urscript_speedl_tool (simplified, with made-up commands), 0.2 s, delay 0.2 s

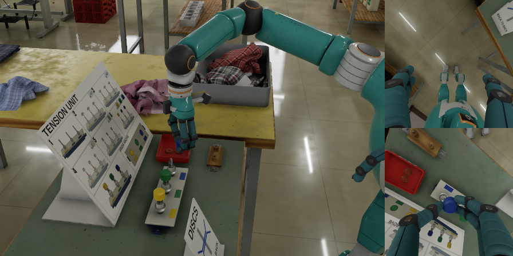R -28 590 890, 0 100 0, 49 0 -87, 18, tips 0 -17 145, 12 18 146, -12 18 146. L 349 449 517, 0 100 0, -63 0 77, 126, tips 0 75 145, 12 -74 147, -12 -74 147. Camera 734, 0 52 85, 100 0 0

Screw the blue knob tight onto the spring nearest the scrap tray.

right: speedl(in_tool([-0.016, -0.018, 0.000, -0.02, 0.02, -0.20]), a=5)
right: rq_move(248)
right: set_thumb([0.000, 0.000, 0.000])
right: set_index([0.000, 0.000, 0.000])
right: set_middle([0.000, 0.000, 0.000])
left: speedl(in_tool([0.000, 0.000, 0.000, 0.00, 0.00, 0.00]), a=5)
left: rq_move(0)
left: set_thumb([0.000, 0.000, 0.000])
left: set_index([0.000, 0.000, 0.000])
left: set_middle([0.000, 0.000, 0.000])
